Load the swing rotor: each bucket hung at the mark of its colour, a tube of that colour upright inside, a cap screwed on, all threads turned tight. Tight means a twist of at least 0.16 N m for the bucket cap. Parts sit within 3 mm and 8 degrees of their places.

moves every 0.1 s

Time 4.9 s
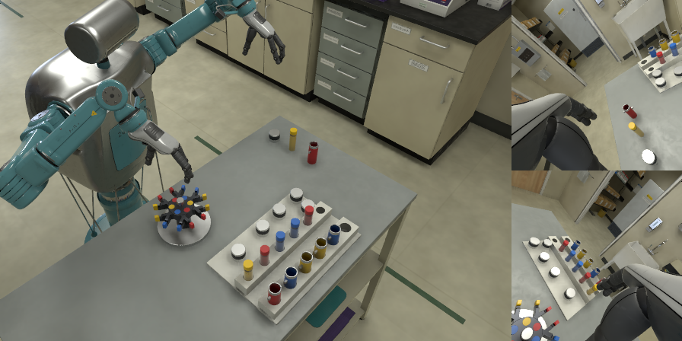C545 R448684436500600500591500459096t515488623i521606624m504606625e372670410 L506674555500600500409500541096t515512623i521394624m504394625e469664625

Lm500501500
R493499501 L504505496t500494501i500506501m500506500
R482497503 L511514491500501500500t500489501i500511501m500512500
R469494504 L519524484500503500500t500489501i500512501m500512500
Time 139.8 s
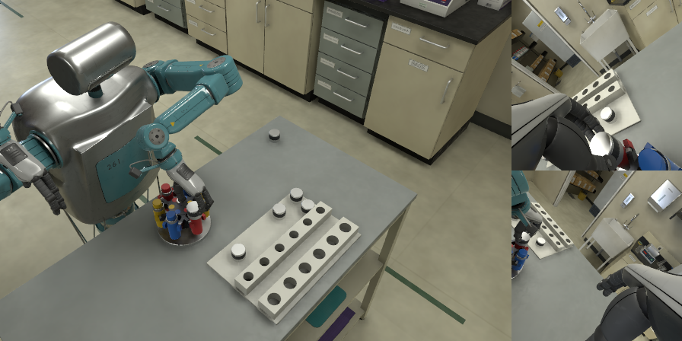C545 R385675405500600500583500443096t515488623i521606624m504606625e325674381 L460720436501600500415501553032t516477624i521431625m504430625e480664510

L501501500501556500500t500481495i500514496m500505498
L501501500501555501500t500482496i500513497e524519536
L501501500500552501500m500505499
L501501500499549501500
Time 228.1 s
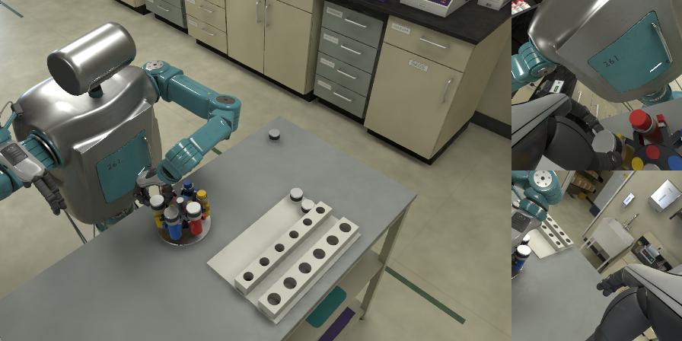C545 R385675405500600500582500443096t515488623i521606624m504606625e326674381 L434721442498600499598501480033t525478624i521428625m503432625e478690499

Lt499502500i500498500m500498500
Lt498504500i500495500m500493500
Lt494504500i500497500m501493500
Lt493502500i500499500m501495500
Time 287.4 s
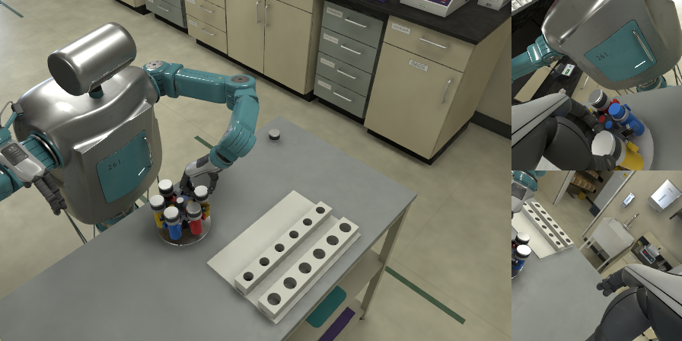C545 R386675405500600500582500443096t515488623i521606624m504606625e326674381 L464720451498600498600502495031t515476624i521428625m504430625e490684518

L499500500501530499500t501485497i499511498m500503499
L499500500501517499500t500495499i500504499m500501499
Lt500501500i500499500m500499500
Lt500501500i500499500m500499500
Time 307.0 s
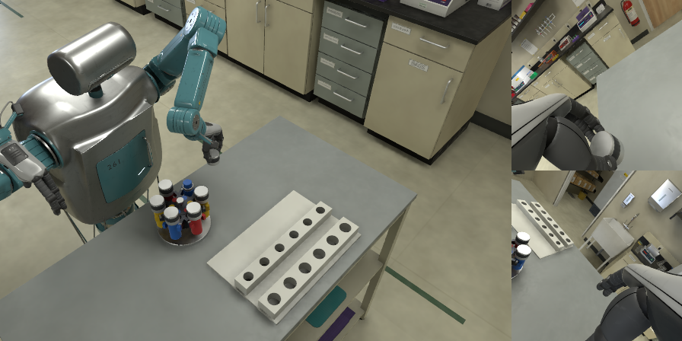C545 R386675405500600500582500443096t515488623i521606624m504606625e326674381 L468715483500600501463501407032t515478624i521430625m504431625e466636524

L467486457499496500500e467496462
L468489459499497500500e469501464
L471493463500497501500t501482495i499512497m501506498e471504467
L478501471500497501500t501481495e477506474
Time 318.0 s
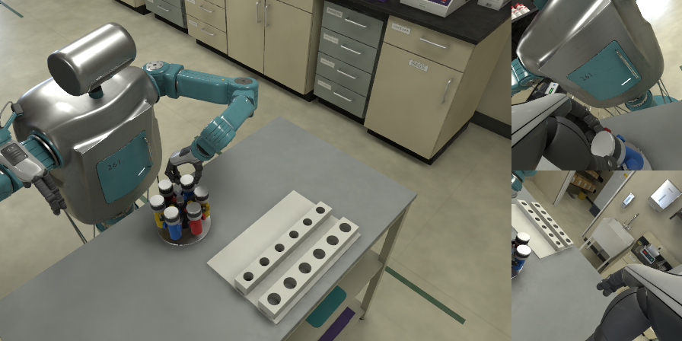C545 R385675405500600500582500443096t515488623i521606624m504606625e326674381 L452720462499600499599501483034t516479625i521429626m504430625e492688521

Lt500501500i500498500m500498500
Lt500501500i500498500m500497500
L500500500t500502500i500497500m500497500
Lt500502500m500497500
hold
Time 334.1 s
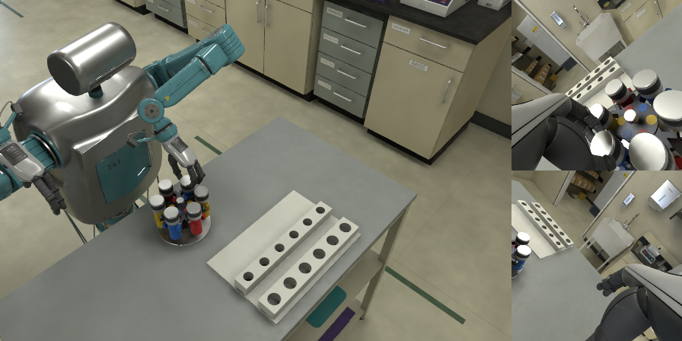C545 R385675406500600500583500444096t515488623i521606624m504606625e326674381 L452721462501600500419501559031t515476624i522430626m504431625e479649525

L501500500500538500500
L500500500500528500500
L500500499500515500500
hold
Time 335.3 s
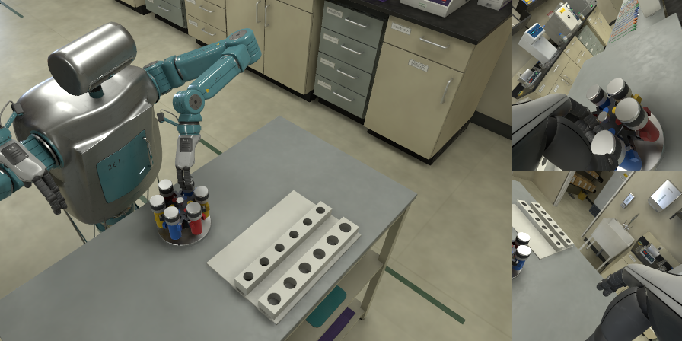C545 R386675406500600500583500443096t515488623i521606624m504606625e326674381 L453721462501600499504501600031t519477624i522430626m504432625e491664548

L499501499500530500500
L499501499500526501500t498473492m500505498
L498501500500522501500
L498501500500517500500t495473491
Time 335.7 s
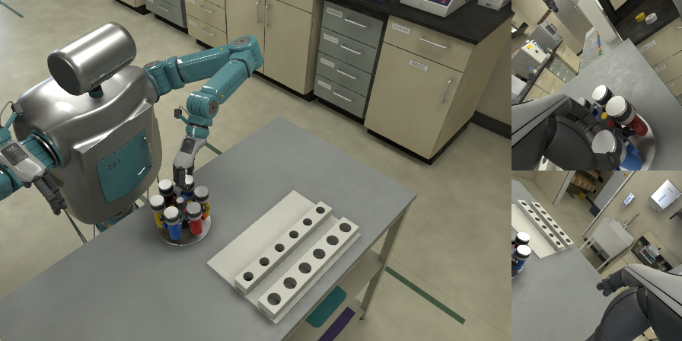C545 R386675406500600500582500443096t515488623i521606624m504606625e326674381 L453721462500600499538501592030t522477624i521430626m504433624e494670550

L498501500500510500500
Lt493473491
hold
Lt491474491
Lt494480495i499516496m501504499
Lt497493499i500505499m500501500
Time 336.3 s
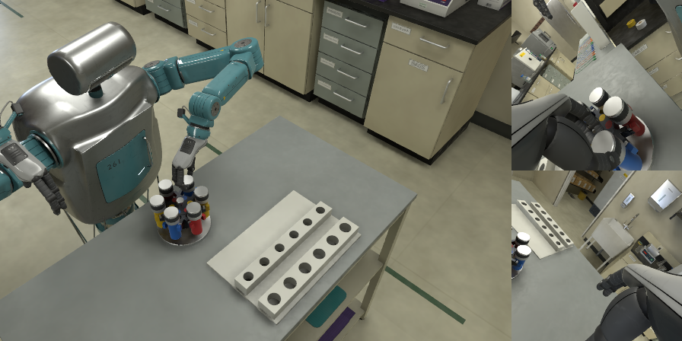C545 R386675406500600500582500443096t515488623i521606624m504606625e326674381 L453721462500600498543501590030t522476624i522430626m503433625e494671549

Lt500501500i500499500m500499500
Lt500501500m500499500
L500501500t500501500i500498500m500498500
Lt500501500i500497500m500498500
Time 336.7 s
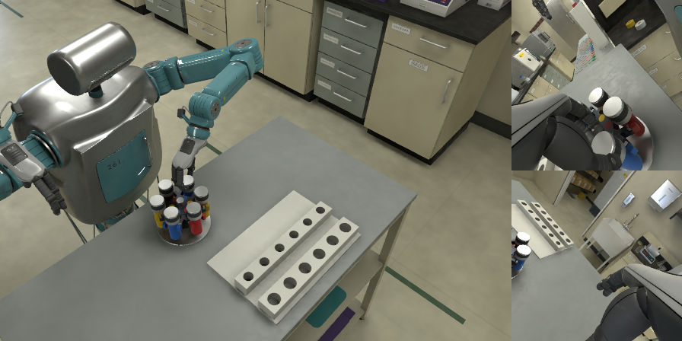C545 R385675405500600500582500443096t515488623i521606624m504606625e326674381 L452721462500600499544501590035t522479624i522428626m503431625e494672549

L500500500t500503500i500496500m500496500
Lt500504500
Lt500502500
Lt497500500m501498500
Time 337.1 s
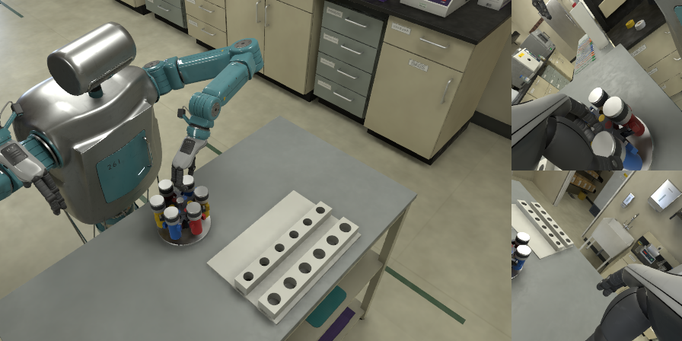C545 R385675405500600500582500443096t515488623i521606624m504606625e326674381 L452721462500600499544501590041t522482624i522424626m503427625e494672549

L500498500500499500500t495500500m501498500
L502490503500497500500t495500500
L504481508500493500500t496502500i500498500m500496500
L510475520500485500500t497508500i499492500m500491500
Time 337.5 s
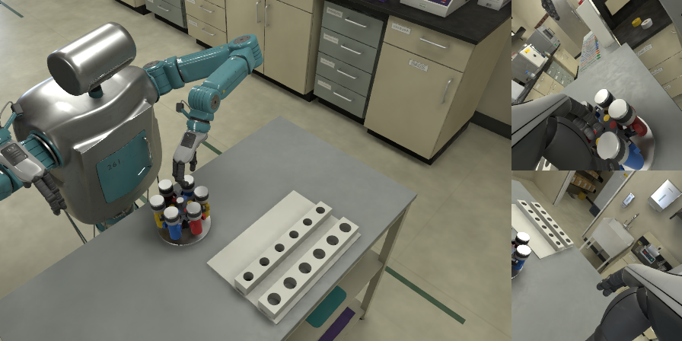C545 R386675405500600500582500443096t515488623i521606624m504606625e326674381 L454715464500600499536501593045t517483624i522423626m504423625e493670552

L515473532501477500500t498513500i499487500m500487500e489481542
L516471538501474500500t499511500m500489500
L513471540501474500500
L510472540501474500500
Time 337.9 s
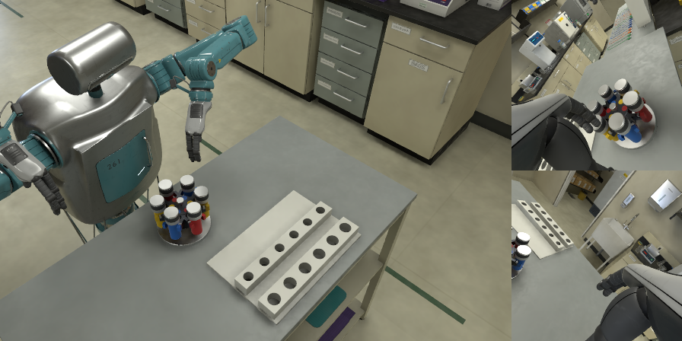C545 R385675405500600500582500443096t515488623i521606624m504606625e326674381 L460703481500600499499501600069t515495624i521411626m504411625e488663570

L507473540501475501500
L504478533501480500500
L501485523501486500500
L500492511501493500500
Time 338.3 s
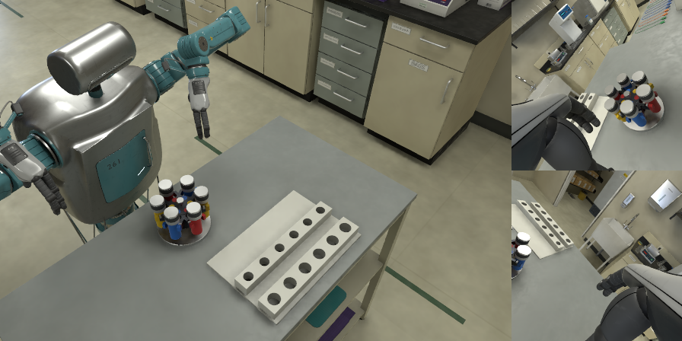C545 R385675405500600500582500443096t515488623i521606624m504606625e326674381 L461695493500600499473501596069t515495624i521411626m504410625e482662583

hold
hold
hold
L500500500500500500500
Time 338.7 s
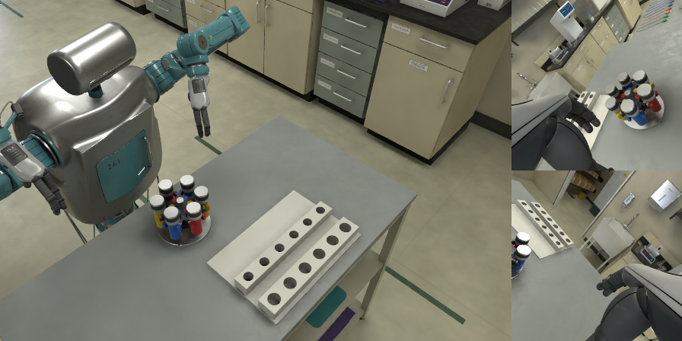C545 R385675405500600500582500443096t515488623i521606624m504606625e326674381 L461695493500600500473500596069t515495624i521411626m504410625e481662583

hold
hold
hold
hold
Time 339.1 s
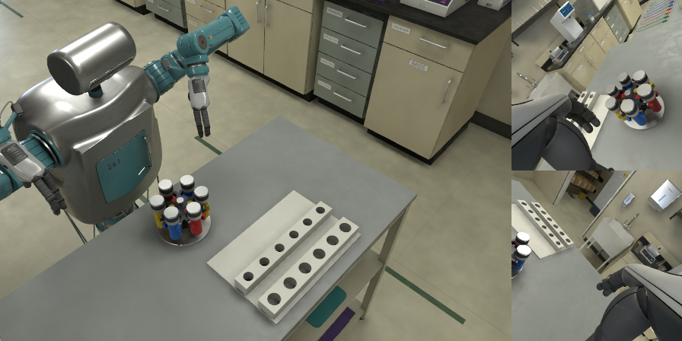C545 R385675405500600500582500443096t515488623i521606624m504606625e326674381 L461695493500600500473500596069t515495624i521411626m504410625e481662583

hold
hold
hold
hold
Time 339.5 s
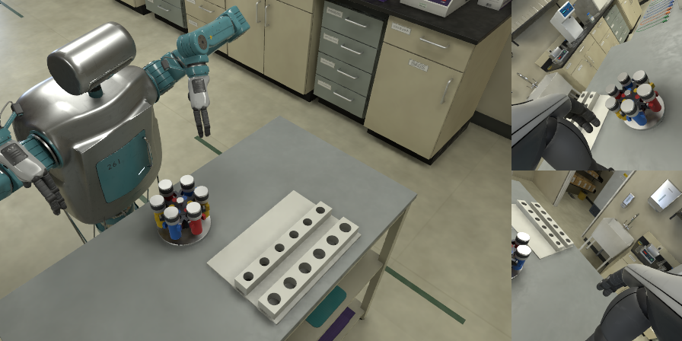C545 R385675405500600500582500443096t515488623i521606624m504606625e326674381 L461695493500600500473500596069t515495624i521411626m504410625e481662583

done
